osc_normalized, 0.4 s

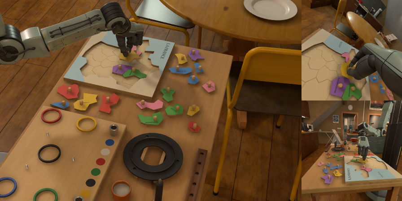R 549 328 66, 2 2 -100, 39 92 2, 0, tips 20 42 148, 22 68 150, 8 54 76, -14 52 67. Base. Camera 690 -954 1019, -2 73 -68, 100 7 4

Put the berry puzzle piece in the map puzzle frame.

[-0.001, 0.026, -0.083, -0.004, -0.003, 0.094, 1.00, 0.000, 0.000, 0.000, 0.000, 0.000, 0.000, 0.000, 0.000, 0.000, 0.000, 0.000, 0.000, 0.000, 0.000, 0.000]
